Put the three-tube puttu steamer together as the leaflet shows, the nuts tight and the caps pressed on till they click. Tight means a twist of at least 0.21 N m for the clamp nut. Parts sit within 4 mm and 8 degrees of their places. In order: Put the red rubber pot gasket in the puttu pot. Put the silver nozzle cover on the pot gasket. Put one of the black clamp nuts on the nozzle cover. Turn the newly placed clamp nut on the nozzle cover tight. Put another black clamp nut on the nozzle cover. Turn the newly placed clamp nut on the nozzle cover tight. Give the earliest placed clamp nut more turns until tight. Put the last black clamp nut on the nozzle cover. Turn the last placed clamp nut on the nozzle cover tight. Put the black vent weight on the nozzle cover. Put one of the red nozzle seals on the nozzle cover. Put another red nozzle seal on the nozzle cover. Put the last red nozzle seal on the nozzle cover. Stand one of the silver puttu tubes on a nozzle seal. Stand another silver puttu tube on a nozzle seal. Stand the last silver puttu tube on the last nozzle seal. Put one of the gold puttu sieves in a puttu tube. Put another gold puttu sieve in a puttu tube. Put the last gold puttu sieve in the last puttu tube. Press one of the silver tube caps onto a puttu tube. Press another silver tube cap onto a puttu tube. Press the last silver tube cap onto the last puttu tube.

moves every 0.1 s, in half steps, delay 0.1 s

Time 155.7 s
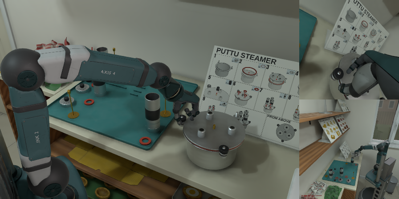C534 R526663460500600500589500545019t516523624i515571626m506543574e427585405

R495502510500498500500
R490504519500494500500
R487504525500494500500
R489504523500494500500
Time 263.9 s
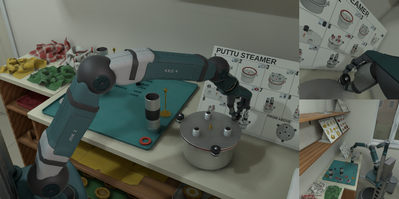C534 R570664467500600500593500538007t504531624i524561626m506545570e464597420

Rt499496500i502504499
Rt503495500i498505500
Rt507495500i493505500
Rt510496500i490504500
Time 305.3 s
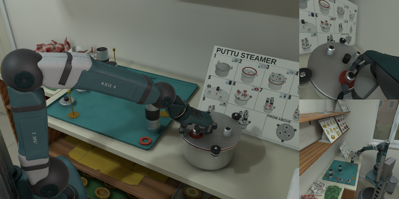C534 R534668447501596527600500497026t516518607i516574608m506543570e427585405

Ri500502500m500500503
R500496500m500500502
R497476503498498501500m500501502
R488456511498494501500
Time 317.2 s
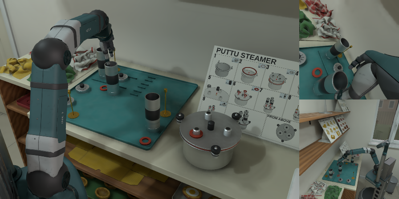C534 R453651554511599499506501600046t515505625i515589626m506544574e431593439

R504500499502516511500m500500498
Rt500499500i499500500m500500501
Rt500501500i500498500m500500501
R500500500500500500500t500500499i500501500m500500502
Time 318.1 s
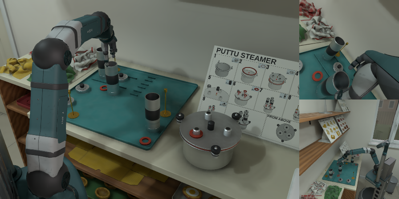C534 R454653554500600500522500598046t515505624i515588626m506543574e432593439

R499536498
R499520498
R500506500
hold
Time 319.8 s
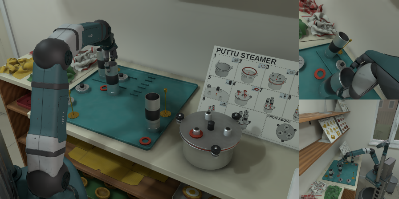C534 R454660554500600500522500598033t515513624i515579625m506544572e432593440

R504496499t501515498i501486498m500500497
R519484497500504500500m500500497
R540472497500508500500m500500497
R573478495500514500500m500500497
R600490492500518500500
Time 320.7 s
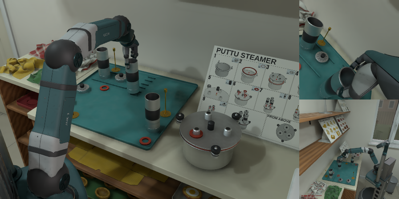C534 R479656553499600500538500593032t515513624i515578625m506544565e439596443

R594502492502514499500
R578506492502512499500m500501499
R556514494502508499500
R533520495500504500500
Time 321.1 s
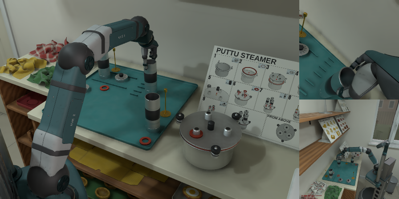C534 R496657552500600500546500589032t515513624i515578625m506544563e446600446

R516514497
hold
hold
R500498500500500500500
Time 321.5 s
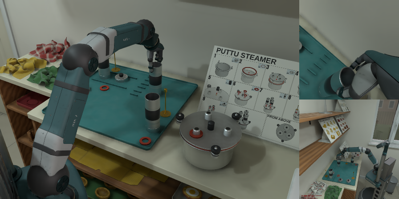C534 R502660551500600500549500587033t515513624i515578625m506545563e448601447

hold
R500500500t500510499i501490499
Rt500503500i500497500
Rt500499500i500501500
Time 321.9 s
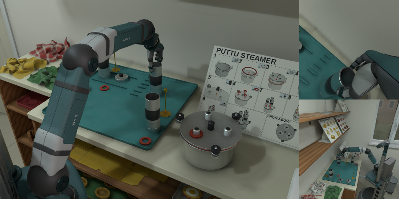C534 R502660551500600500549500587033t515513624i515578625m506545563e448601447

Rt500497500i500503500
Rt500495500i500506500m500500501
Rt500494500i500507500m500499505
Rt500497500i500504500m500500506
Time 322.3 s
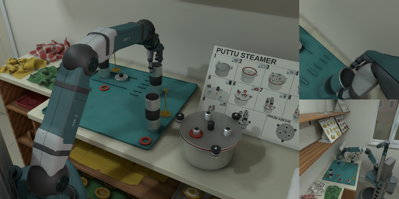C534 R502660551500600500549500587040t515509624i515584625m506545563e448601447

Rm500500506
R500496500m500500506
R499478498m500499505
R500460497
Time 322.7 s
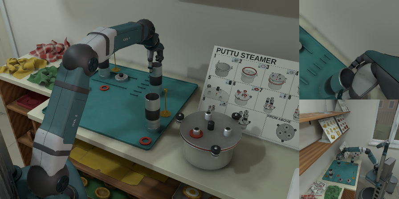C534 R502659551500600500549500587043t515507624i515586625m506544572e448601447

R500450497
R500456500m500500501
R500474500
R500490500
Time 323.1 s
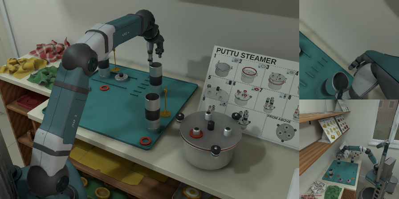C534 R502651551500600500549500587043t515507624i515586625m506543574e448600447

hold
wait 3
Ri500501500
Rt500495501i500507501
Rt500488501i500513500
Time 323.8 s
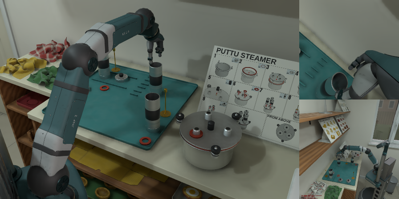C534 R502650551500600500549500587043t515507624i515587626m506543574e448601447

Rt500484499i500516498
Rt500487498i500511498
hold
hold
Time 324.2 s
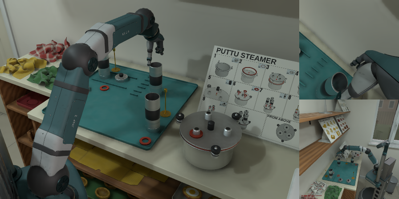C534 R502650551500600500549500587069t515490624i515605624m506543574e448601447

hold
hold
hold
R483512505500492497500t500512501i500491501
R461526510498484494500t500516500i500487501
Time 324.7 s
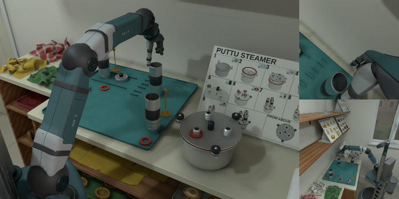C534 R502650551500600500549500587070t515488623i515603625m506543574e448601447

R438538514496476490500t500514498
R427544517495472488500t500510493i500495498
R420548517497468487500t500512485i500493488
R418550519497468487500t500510486i501489482
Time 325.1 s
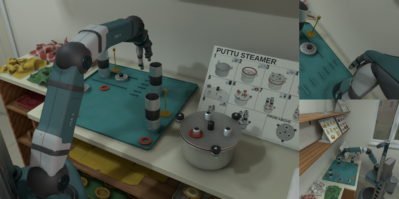C534 R491657554506600498535500594045t515506621i515590625m506543574e444599446

R417550520498468489500t500504498i500497497
R414552520499468487500t500499499i500500496
R414552520499468487500t500502496i500502503
R412552518499468487500t501506494i501496500m500500498
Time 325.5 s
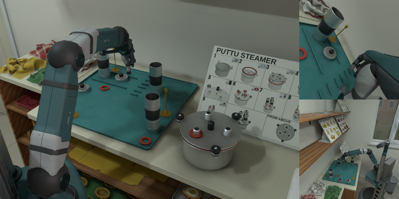C534 R473669558518598500509499600033t516514611i515581614m506543574e439598447

R412554518501468486500t500501497i500499497m500501500
R411554517504468486500t500500499i500498497
R412552518502470487500t500502500i500496497m500500499
R418550516504472489500t500498500i501499495m500500501
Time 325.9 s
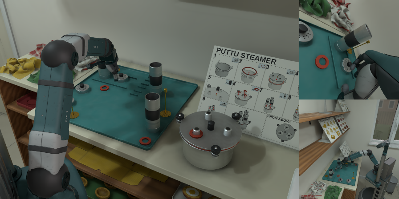C534 R456680562527596506485498599029t516517607i515579612m506544574e434599449

R432540514503478492500i500500495
R450528510502484493500m500500501
R473514505502490496500
R489506502
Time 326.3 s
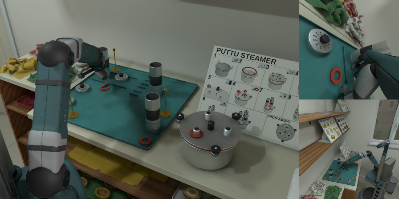C534 R444688565532594511471498596030t516516607i516578607m506544574e430600452

hold
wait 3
R499498498
hold
hold
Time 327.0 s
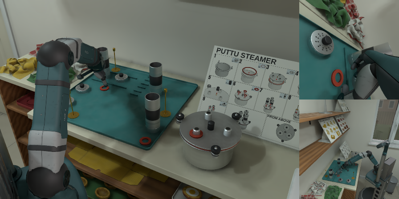C534 R443688565532594512470498595030t516516607i516578607m506544574e429600453

R500500500
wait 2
R500504500502496496500
R500508500502492493500
R500520500502494493500
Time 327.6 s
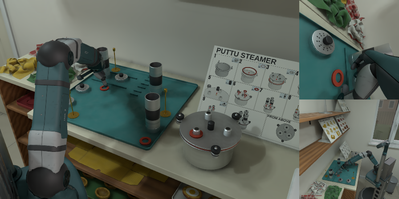C534 R443688565533593513468498595030t516516607i516578607m506544574e429600453

R500532500
R502538499
R500534500500500500500
R500518500
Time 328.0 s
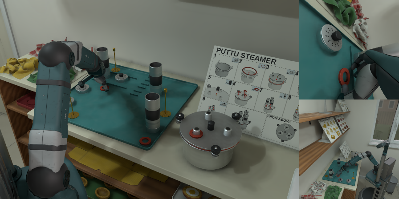C534 R443695565535593515466498594030t516516607i516578607m506544574e429602455

R499506498
hold
Rt500499500
Rt501504499i501495500
hold
Rt501505499i500495500
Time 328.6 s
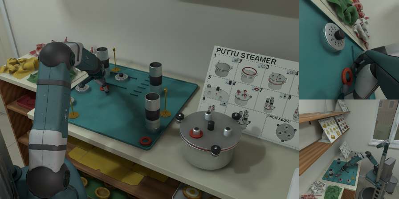C534 R443696565535593515466498594029t515517607i516577607m506544574e429602455

Rt501504500i501495500
hold
Rt500499500i500499500
Rm500500498
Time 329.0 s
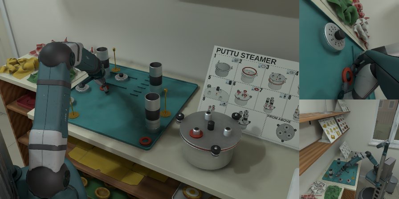C534 R443696565535593515466498594022t517521606i517572608m506544574e429602455

Rt499500500i500499500m500500497
Rt500501500m500500497
hold
Ri500498500m500500499
Rt500501500
Rm500500499
hold
R500488500i500498500
R500476500
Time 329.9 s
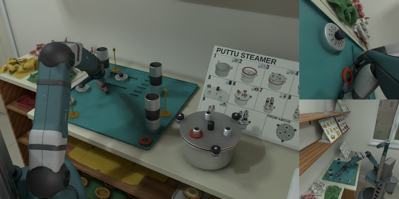C534 R443696565535593515466498594022t516521606i517572608m506544570e429602455

R500468500t500501500
R502470499i500498499
R502482499
Rt500501499
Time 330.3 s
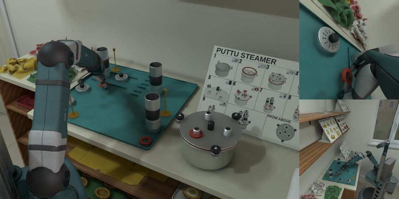C534 R443691565535592515466498594021t516521607i517571608m506544570e429601453

hold
hold
R500472500
R502442499
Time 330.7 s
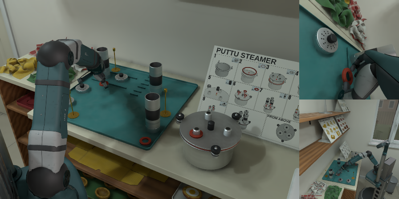C534 R443690565535592515466498594020t516522606i517571607m506544570e429601453

R509414489
R521404479500504500500
R539408463500508500500
R553422448500512500500
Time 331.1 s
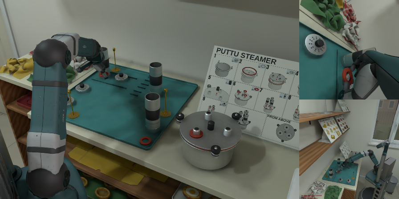C534 R445675563535592515467498594020t516522606i517570607m506544570e429596446

R567444433498514501500
R574460427498516501500
R580474422498518501500
R582480420500520500500
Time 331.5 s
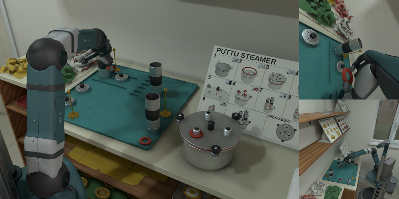C534 R457662550536593511476497597020t516522606i517570607m506544570e430590433

R583480419500520500500
R583480419497520500500
R586482419497522500500
R586484419500524500500
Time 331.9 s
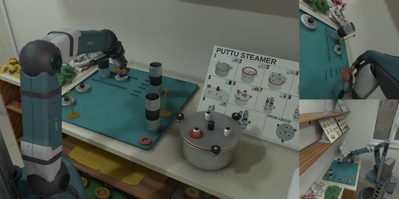C534 R473657533537593506490497600020t516522606i517570607m506544570e430587421

R586484419500524500500
R585486418497524500500
R587490418497524500500
R589492416500526500500
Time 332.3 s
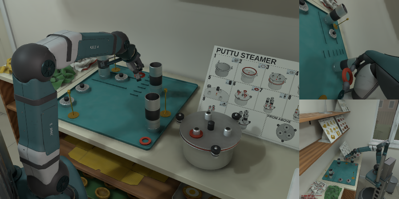C534 R489654517537593500507498600020t516522606i517570607m506544570e429585413

R588492415500526500500
R586494416500526500500
R588498415497526500500
R589502414497526500500
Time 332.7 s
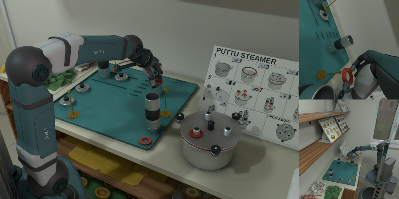C534 R506652500536593493525497597020t516522606i517570607m506544570e428585408

R589504414500528500500
R588506415500528500500
R586506413499526498500
R586508413499526498500
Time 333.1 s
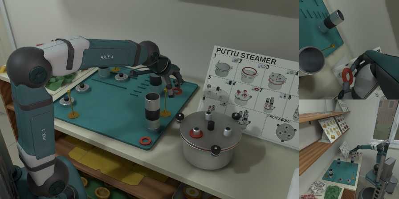C534 R521653485534593487541498591020t516522606i517570607m506544570e429585408

R588508412499526498500
R588510412500526500500
R586510413500524500500
R586510413499524498500
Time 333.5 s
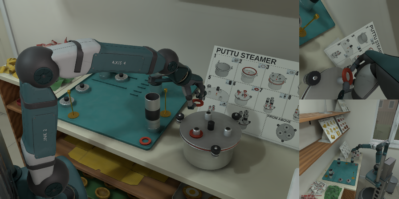C534 R537654468531593481557498582020t516522606i517570607m506544570e434586409

R584512413499522498500
R578518419499520498500
R556526440500514500500
R535532464500508500500
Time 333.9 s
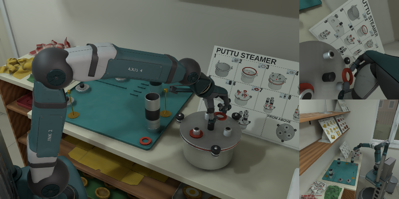C534 R554656452527593476570498571020t516522606i517570607m506544570e443587411

R517524483
hold
hold
hold
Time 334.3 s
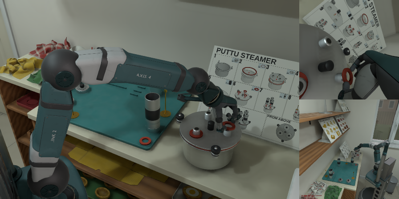C534 R560661445525593475574498568020t516522606i517570607m506544570e447588411

hold
R500500500500500500500
R499504498
R499508498
R499512498
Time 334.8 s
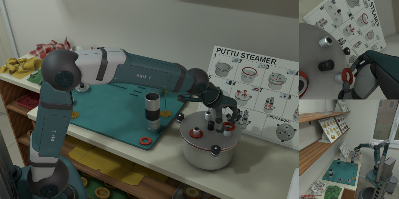C534 R560662445525593474574498568020t516522606i517570607m506544570e446588411

R500514500
R500512500
hold
hold
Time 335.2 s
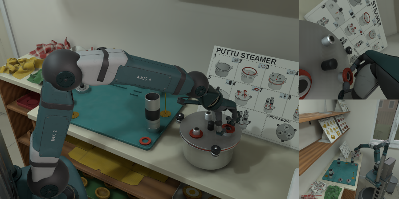C534 R560664445525593474574498568020t516522606i517571607m506544570e447588411

hold
R500508500
R499514498
R499520498
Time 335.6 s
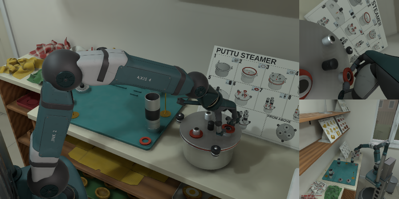C534 R560665445525593475574498568020t516522606i517571607m506544570e447588411

R500516500
R500508500
hold
hold
